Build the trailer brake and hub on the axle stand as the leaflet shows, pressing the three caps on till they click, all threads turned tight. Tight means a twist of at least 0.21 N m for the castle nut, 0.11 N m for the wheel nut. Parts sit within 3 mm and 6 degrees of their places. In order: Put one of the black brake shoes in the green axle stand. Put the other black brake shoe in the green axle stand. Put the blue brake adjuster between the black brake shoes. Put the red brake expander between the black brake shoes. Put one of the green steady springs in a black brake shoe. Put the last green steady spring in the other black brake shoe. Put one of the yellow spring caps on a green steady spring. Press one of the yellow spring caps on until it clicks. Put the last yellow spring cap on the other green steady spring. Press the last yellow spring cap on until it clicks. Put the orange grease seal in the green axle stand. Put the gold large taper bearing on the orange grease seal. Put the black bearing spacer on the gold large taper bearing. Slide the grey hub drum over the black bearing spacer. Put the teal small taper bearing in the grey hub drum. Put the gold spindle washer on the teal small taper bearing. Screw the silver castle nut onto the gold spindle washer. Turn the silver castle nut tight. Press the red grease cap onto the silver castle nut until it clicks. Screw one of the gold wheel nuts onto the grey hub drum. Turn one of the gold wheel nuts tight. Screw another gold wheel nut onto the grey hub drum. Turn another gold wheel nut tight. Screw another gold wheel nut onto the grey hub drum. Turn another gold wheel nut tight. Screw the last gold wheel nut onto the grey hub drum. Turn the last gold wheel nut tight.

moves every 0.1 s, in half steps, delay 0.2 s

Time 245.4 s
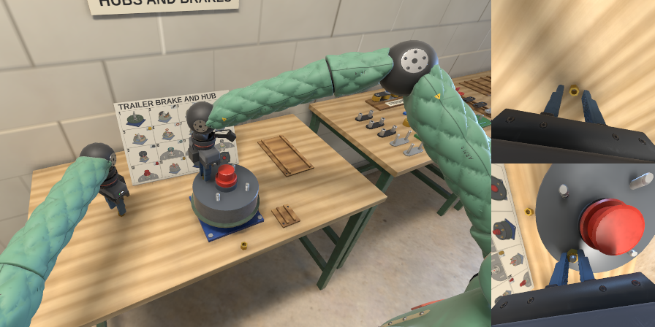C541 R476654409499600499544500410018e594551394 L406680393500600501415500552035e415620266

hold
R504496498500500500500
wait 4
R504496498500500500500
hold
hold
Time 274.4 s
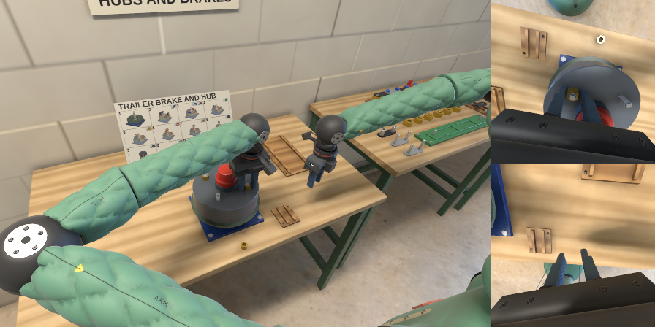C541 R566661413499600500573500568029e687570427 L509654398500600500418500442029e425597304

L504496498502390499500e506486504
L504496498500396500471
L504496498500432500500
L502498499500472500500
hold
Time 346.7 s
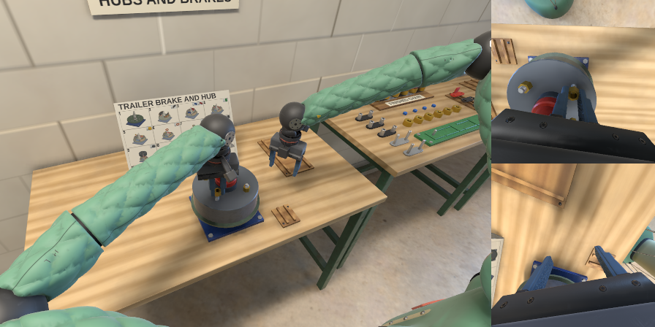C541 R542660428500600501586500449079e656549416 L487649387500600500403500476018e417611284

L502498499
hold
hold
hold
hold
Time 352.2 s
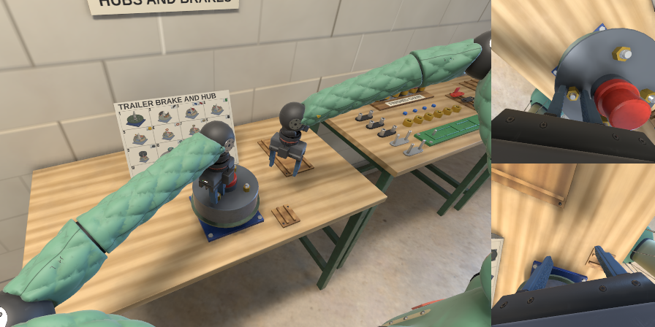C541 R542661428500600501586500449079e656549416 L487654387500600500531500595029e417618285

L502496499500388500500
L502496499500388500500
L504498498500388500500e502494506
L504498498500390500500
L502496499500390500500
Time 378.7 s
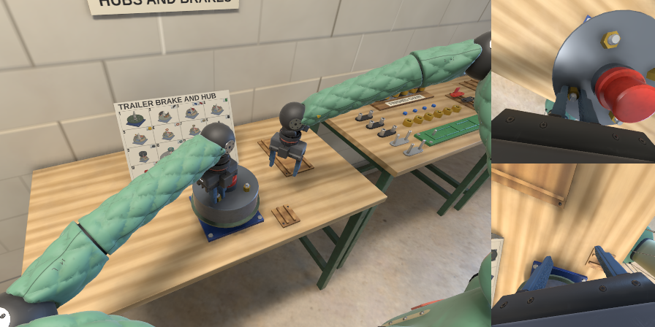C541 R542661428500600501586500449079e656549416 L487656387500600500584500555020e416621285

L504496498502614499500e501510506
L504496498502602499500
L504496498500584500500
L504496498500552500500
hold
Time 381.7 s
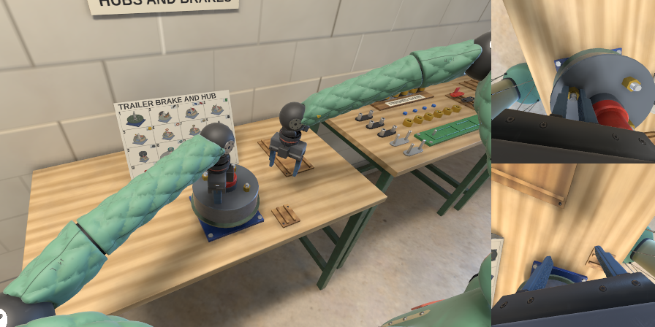C541 R542661428500600501586500449079e656549416 L487656387500600500507500600018e417619285

L502498499500610500500e501508508
L504496498500468500500
hold
hold
hold
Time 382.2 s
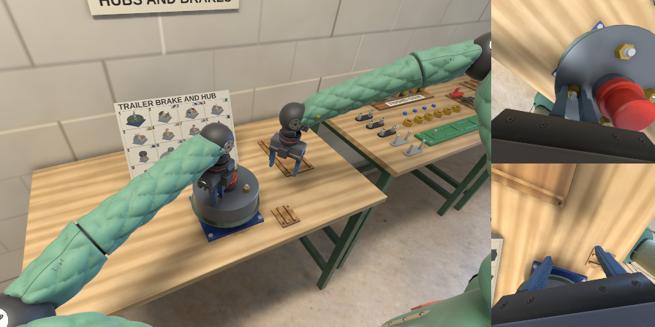C541 R542661428500600501586500449079e656549416 L487656387500600500536500593019e417620285

hold
L504496498500502500511
hold
hold
hold
L502490499
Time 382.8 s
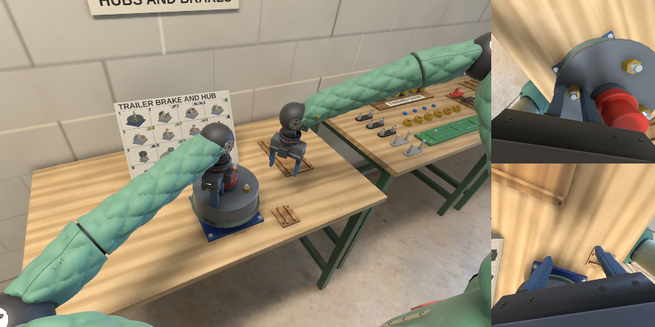C541 R542661428500600501586500449079e656549416 L487655387500600500531500595029e417620285

L502470499
L502442499
L504410498
L489408496500500500540
L457440490500500500540e498488481
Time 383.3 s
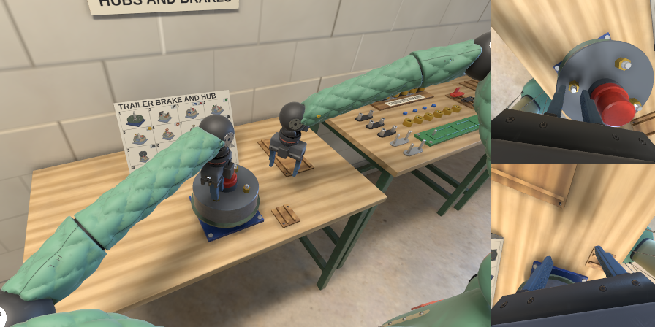C541 R542661428500600501586500449079e656549416 L487645387500600500531500595029e417616286

L424482485500500500540e492508456
L408514483500500500540e490522446
L408534483500500500530e491526443
L410544482
L412546483
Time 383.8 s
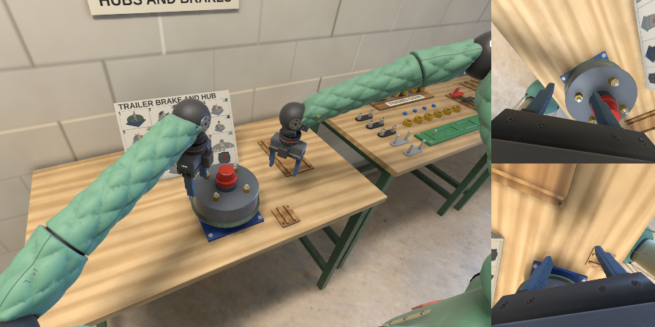C541 R542661428500600501586500449079e656549416 L468641384501600500531500595080e415617274

L418548485
L425552487
L438550487
L457542490
L476530495
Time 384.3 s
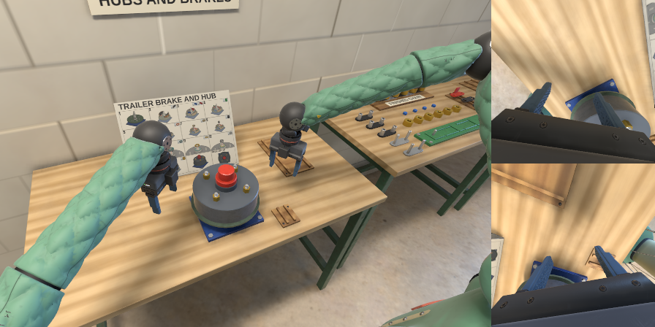C541 R542661428500600501586500449079e656549416 L447655380501600500531500595080e414625261

L492520497
L499508498
L502500499
hold
hold
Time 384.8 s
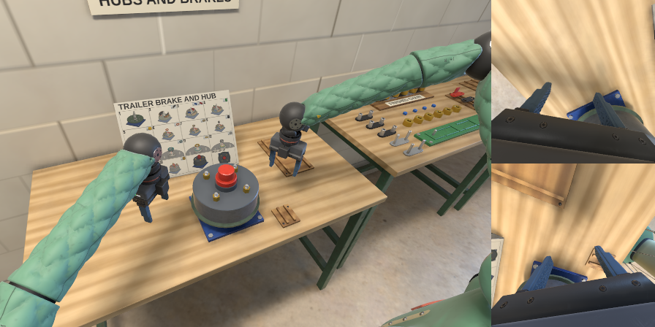C541 R542661428500600501586500449079e656549416 L443661380501600500531500595080e414626258

L518488501501488502460
L534480503501474502460e500492526
L551470507500458500460e500486530
L559464510500446500460e501482537
L563464510500440500479
L563464510500438500500
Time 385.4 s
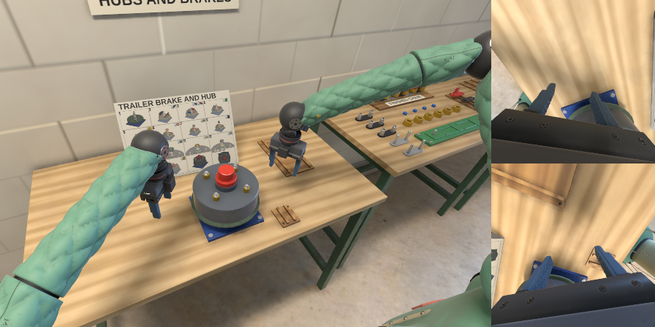C541 R542661428500600501586500449079e656549416 L450657381500600501509499600044e414624263

L560468509499436498500
L558468508499436498500
L558468508500436500500e505478541
L560468509500436500500
L565470509500436500500
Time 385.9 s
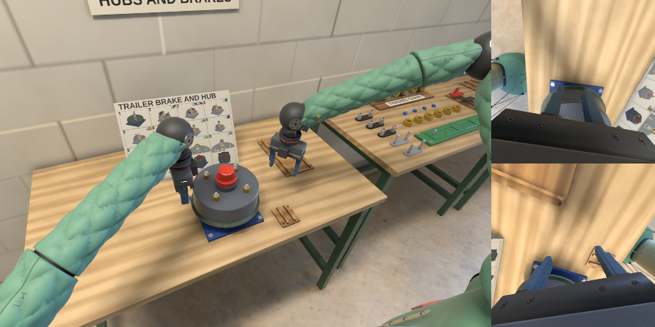C541 R542661428500600501586500449079e656549416 L466649383500600500453500588034e415619272

L565474509500438500500
L560480509500444500500
L556488509500452500500
L542498506499466498500
L525506502499480498500
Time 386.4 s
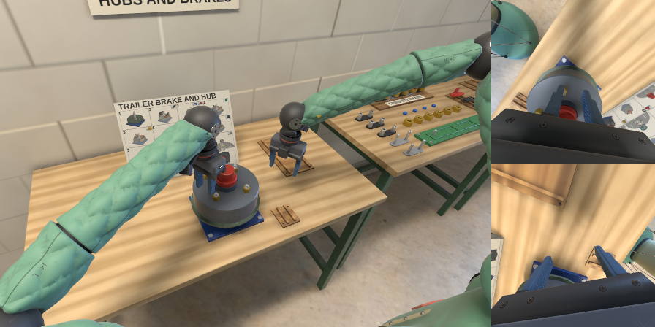C541 R542661428500600501586500449079e656549416 L481643386500600501414499551034e417614283

L513508499500488500500
hold
hold
hold
L503510501e499504503
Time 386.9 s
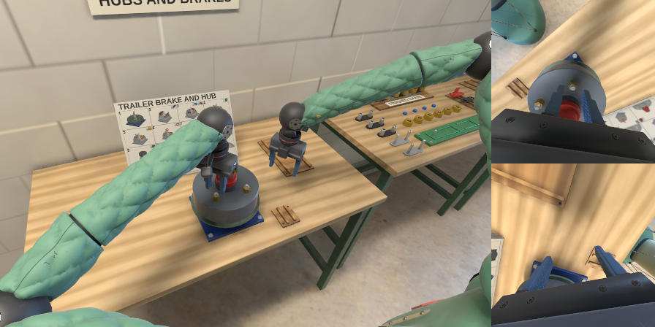C541 R542661428500600501586500449079e656549416 L486645387500600500407500538034e417614285

L503524501e499508503
L502536499e499514503
L502536499
L503530501
L503518501
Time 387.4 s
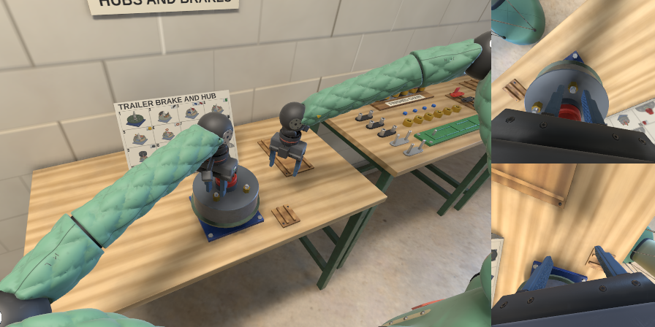C541 R542661428500600501586500449079e656549416 L486650387500600500407500538034e417616284

L502508499
hold
hold
hold
L511496495
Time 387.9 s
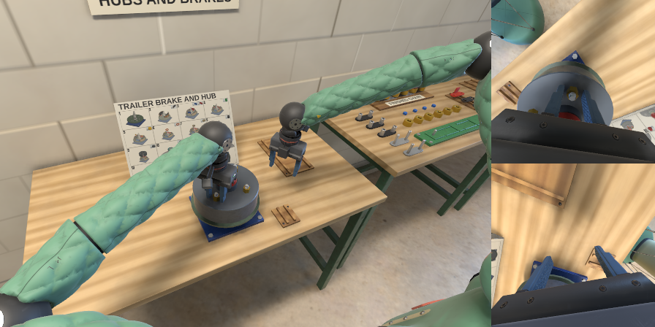C541 R542661428500600501586500449079e656549416 L486655387500600500407500538034e417617284

L518496492
hold
L507498497
hold
hold
hold
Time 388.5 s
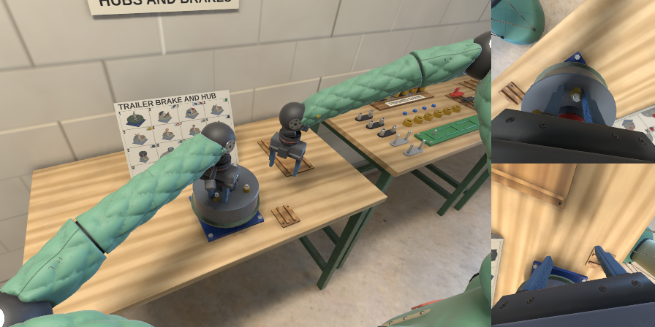C541 R542661428500600501586500449079e656549416 L488655386500600501407499538034e417617284

hold
hold
L508498499
L510498498
hold
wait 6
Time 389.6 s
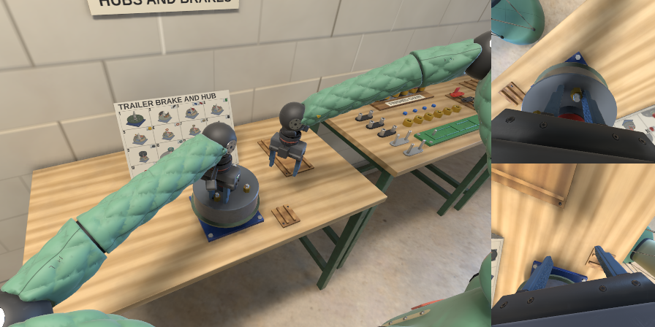C541 R542661428500600501586500449079e656549416 L488655386499600500407499538034e417617285

L508496499
L510496498
hold
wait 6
L503496501
L499492503
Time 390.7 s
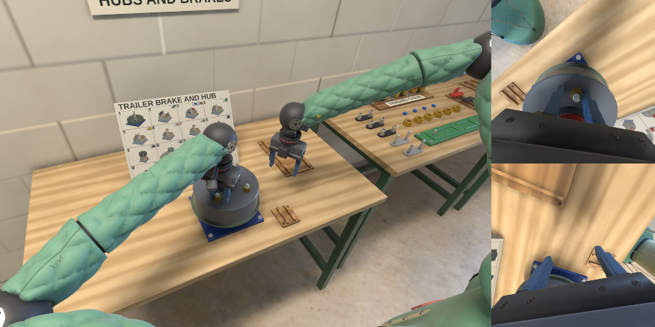C541 R542661428500600501586500449079e656549416 L488655386499600500407499538035e417617285

L498470501
L496448495500500500540
L477446477500500500540
L453462457500500500540e493498442
L435486441500500500540
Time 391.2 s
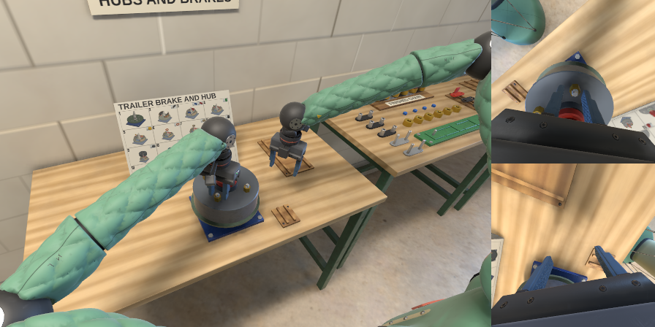C541 R542661428500600501586500449079e656549416 L487648386500600500407500538034e417615282

L431506436500500500521
L429520435
L432526438
L435530439
L438534442
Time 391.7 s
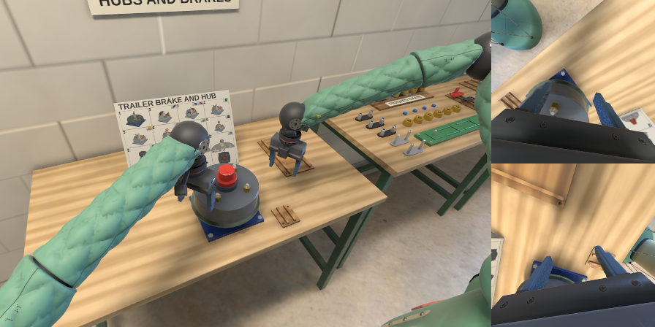C541 R542660428500600501586500449079e656549416 L469648370500600500407500538080e415621258

L446538451
L461536465
L477530477
L492518491
L499510498
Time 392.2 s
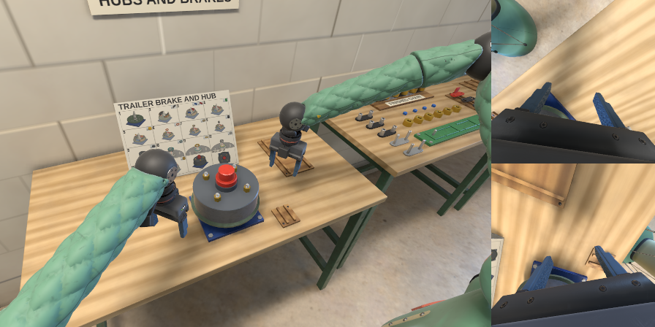C541 R542660428500600501586500449079e656550416 L455658358500600500407500538080e416627240

hold
hold
L503496497
hold
hold
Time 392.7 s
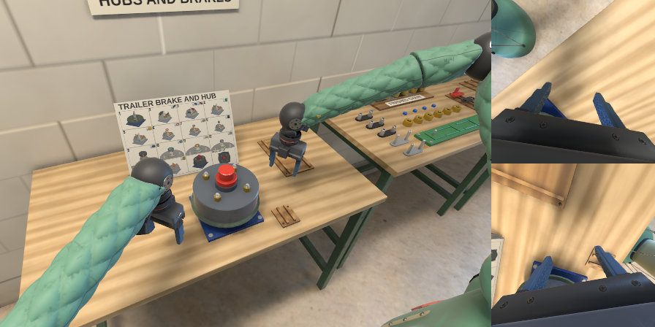C541 R542661428500600501586500449079e656550416 L454661357500600500407500538080e416627239

hold
hold
hold
hold
hold
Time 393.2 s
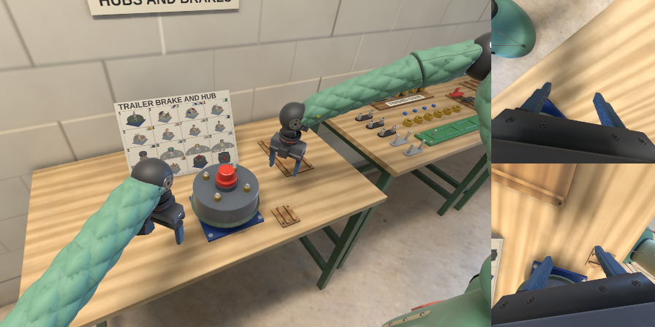C541 R542661428500600501586500449079e656550416 L454661357500600500407500538080e416627239

hold
hold
hold
hold
hold
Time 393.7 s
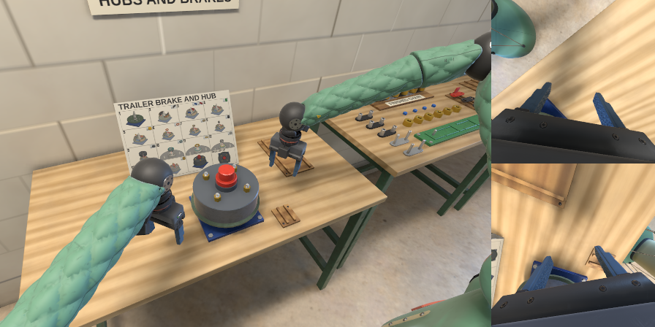C541 R542661428500600501586500449079e656550416 L454661357500600500407500538080e416627239

done
